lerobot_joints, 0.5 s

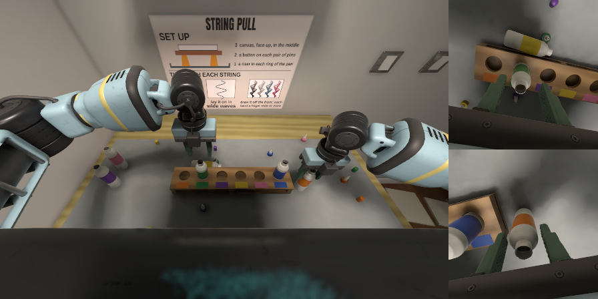R joints 77 62 -69 122 77 -93 58, 385 -287 958, 0 1 -100, -1 -100 -1, 51. L joints 100 26 -83 106 -93 96 -101, 427 78 1032, 1 0 -100, 0 -100 0, 51. Torso joints 489. Base. Head 0 50. Camera 128 0 1407, 64 0 -77, 0 -100 0
{"right_j1.pos": 76.8, "right_j2.pos": 61.7, "right_j3.pos": -69.3, "right_j4.pos": 121.8, "right_j5.pos": 77.3, "right_j6.pos": -92.9, "right_j7.pos": 57.8, "right_grip.pos": 46, "left_j1.pos": 100.2, "left_j2.pos": 26.3, "left_j3.pos": -83.2, "left_j4.pos": 105.9, "left_j5.pos": -92.8, "left_j6.pos": 95.8, "left_j7.pos": -100.7, "left_grip.pos": 46, "t1.pos": 488.7, "forward.pos": 0.0, "left.pos": 0.0, "turn_left.pos": 0.0, "pan.pos": 0.0, "tilt.pos": 50.4}

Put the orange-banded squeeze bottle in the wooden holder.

{"right_j1.pos": 76.0, "right_j2.pos": 61.5, "right_j3.pos": -69.7, "right_j4.pos": 121.4, "right_j5.pos": 76.4, "right_j6.pos": -92.2, "right_j7.pos": 57.6, "right_grip.pos": 39, "left_j1.pos": 100.1, "left_j2.pos": 26.3, "left_j3.pos": -83.2, "left_j4.pos": 105.9, "left_j5.pos": -92.8, "left_j6.pos": 95.8, "left_j7.pos": -100.7, "left_grip.pos": 46, "t1.pos": 488.8, "forward.pos": 0.0, "left.pos": 0.0, "turn_left.pos": 0.0, "pan.pos": 0.0, "tilt.pos": 50.4}
